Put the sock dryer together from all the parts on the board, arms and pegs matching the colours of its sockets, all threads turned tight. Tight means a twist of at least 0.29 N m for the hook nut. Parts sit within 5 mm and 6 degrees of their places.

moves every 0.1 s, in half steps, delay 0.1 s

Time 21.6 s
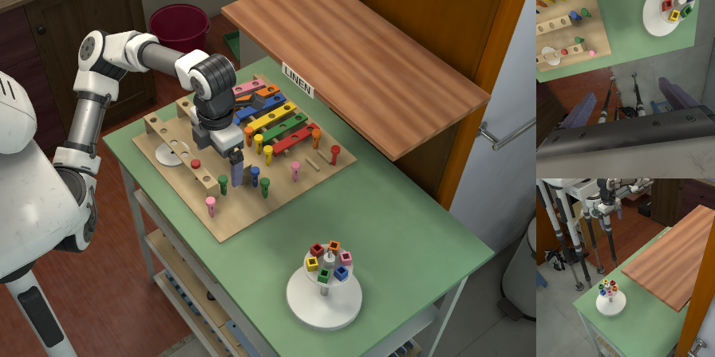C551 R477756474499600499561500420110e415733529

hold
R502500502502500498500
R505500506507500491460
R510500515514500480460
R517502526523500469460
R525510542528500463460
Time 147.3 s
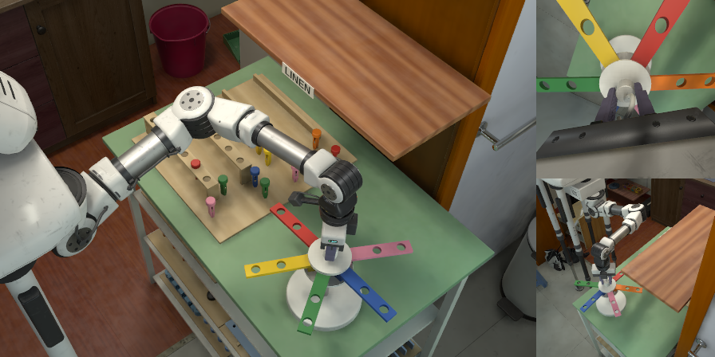C551 R535806454498600499532501595031e464756509

R498500502500612498500
R498500502500610498500
R498500502500610498500
R498500502500612498500
R498500500500612498500
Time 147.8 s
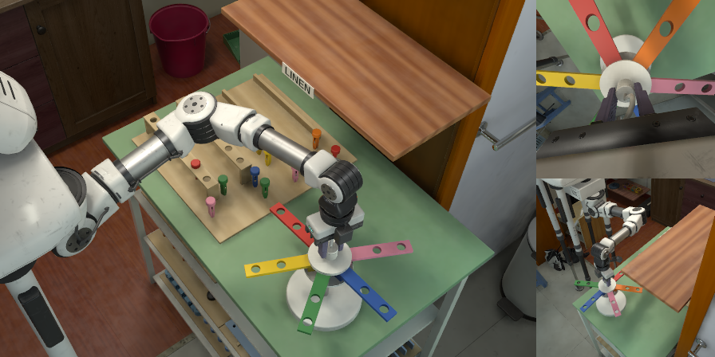C551 R535806454498600499596502528031e465760510

R498500500500612498500
R498500502500610498500
R498500502500610498500
R498500502500612498500e496502504
R498500500500612498500e492490505
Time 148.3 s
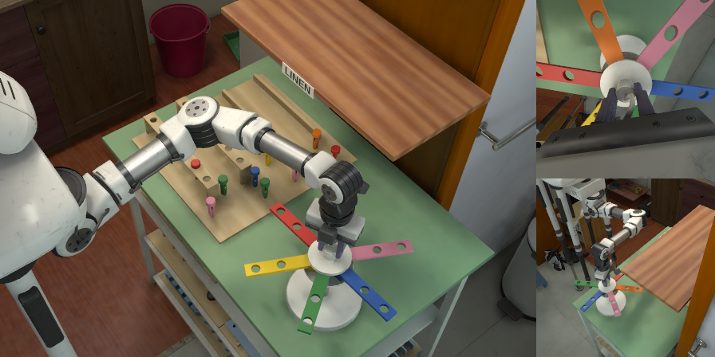C551 R535806454498600500578502437031e466763510

R498500500498612498500
R498500500498612498500
R498500500498612498500
R498500500498610498500
R498500500498608498500
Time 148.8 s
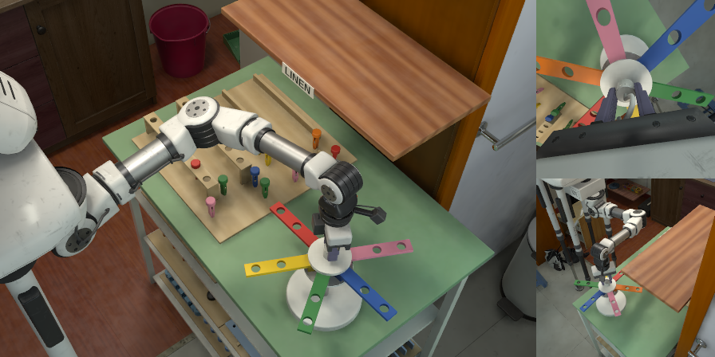C551 R535806454498600500493500400031e466764510

R498500500498590500500
R498500500498568500500
R498500500498538500500
hold
hold
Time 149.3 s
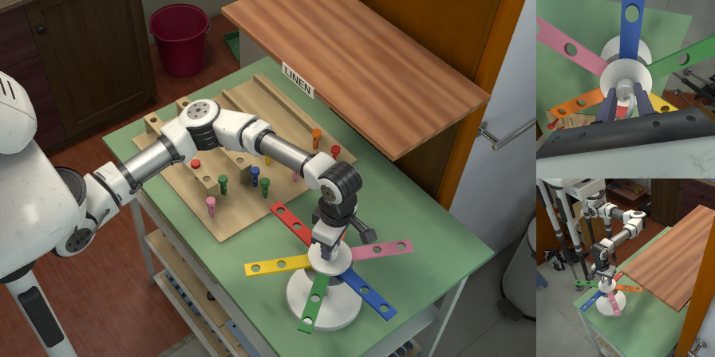C551 R535806454498600500447499415031e467765510

hold
R498500500498502500515
hold
hold
hold
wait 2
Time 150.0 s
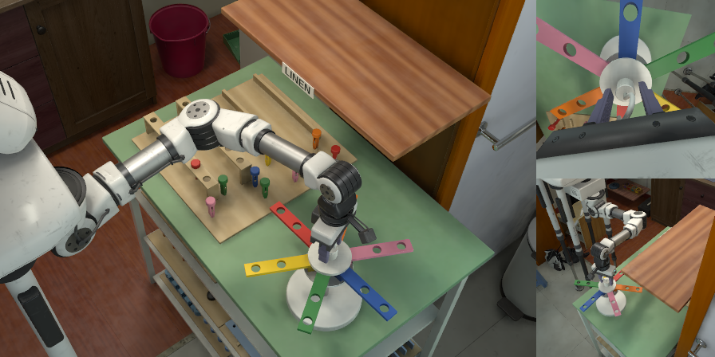C551 R534806454498600500446499416046e467765510

R500500500500488500500
R500500500500468500500
R500500500500440500500
R502500500500412500500
R500500500500394500500
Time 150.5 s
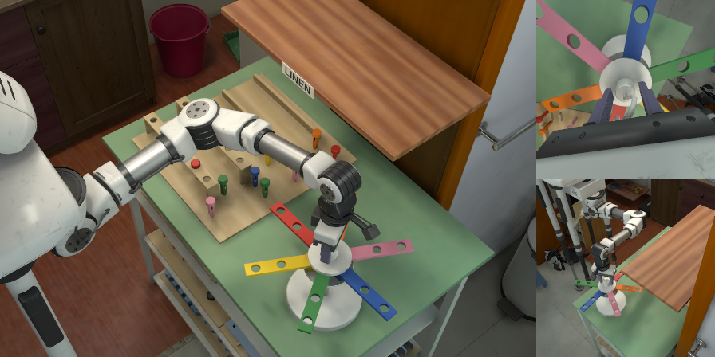C551 R535806454498600500473499404046e466764510

R500500500500388500500
R500500500500386500500
R500500500498386500500
R500500500498388500500
R500500500500388502500
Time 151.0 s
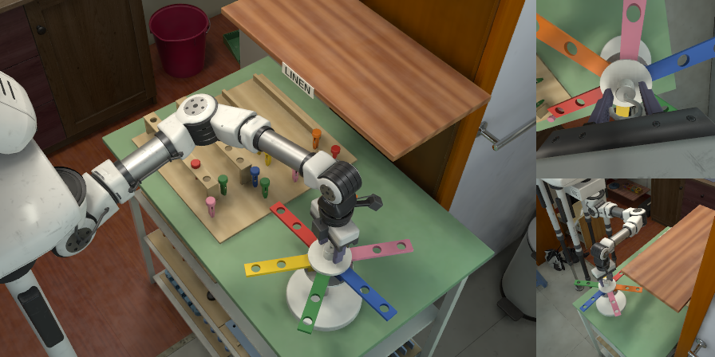C551 R535806454499600499565500424046e465760510

R500500500500388502500
R500500500500386500500
R500500502500386500500
R500500500500388500500
R500500500500388500500
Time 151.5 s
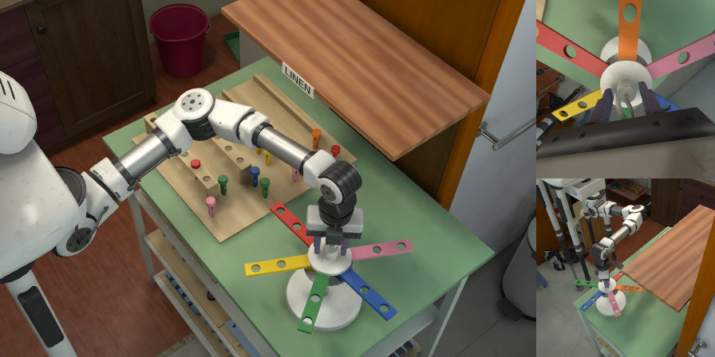C551 R535806454498600500599502513046e464756509

R500500500500388500500
R500500500500386500500e496486498
R500500500500386500500
R500502500500388500500
R500500500500388500500
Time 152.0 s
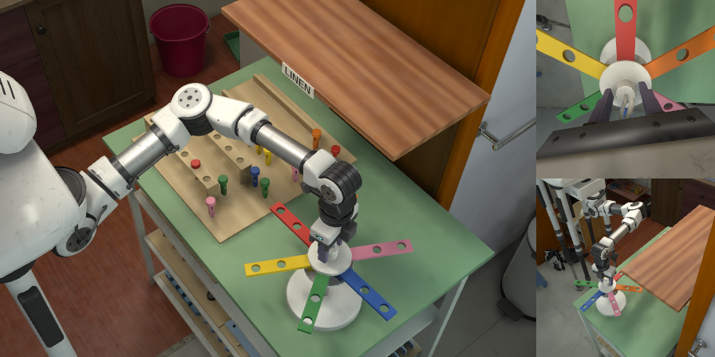C551 R535806454498600500543501590046e463751509

R500500500500388500500e496486496
R500500500500388500500e500504502
R500502500500388500500
R500500500500386500500e500500500
R500500500500398500500e502508502
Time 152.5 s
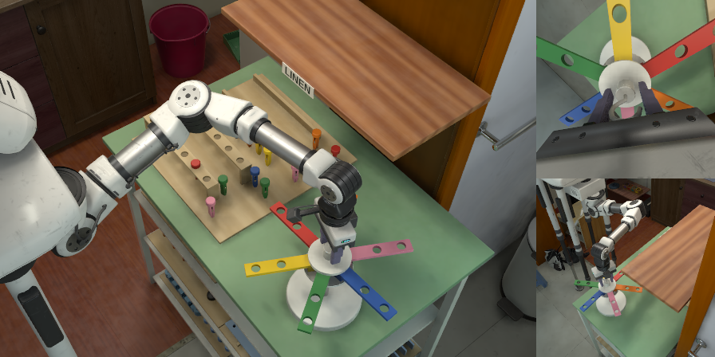C551 R535806454498600500449499586046e463749508

R500500500500420500500
R500500502500448500494
R500500500500476500500
R500500500
R500500500500500500494
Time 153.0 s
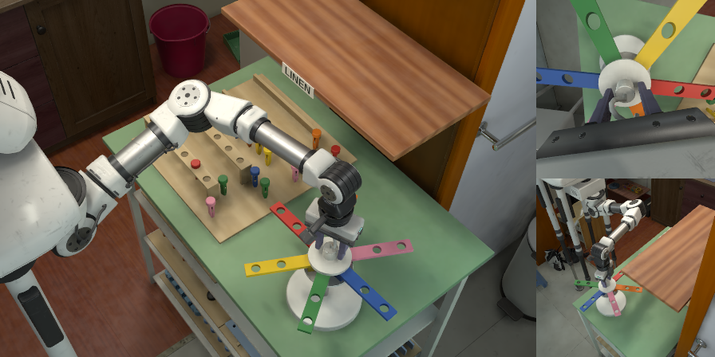C551 R535806454498600500413499550040e463750508

hold
R500500500500500500494
hold
R498500500500500502494
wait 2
R498500500500520500500
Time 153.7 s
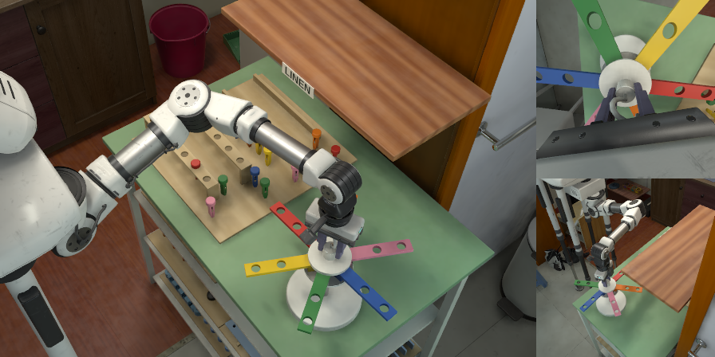C551 R535806454499600500413499550031e463750508

R498500500500542500500
R498502500500570500500
R498502500500590500500
R500502500500608500500
R502502500500610500500
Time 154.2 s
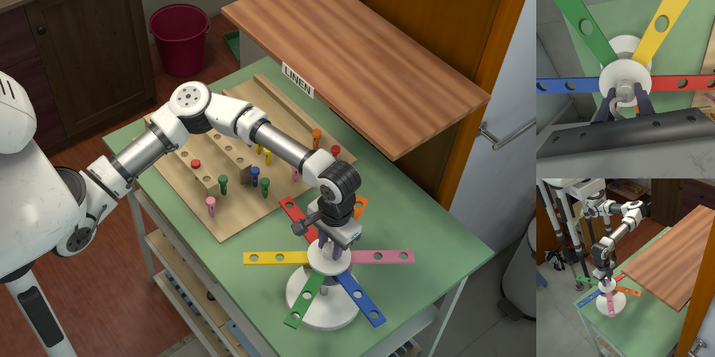C551 R534806454498600499446500584031e463753509

R502504498502608500500
R500504498500608500500
R498504498500608500500
R498506498500610498500
R500506500500608498500
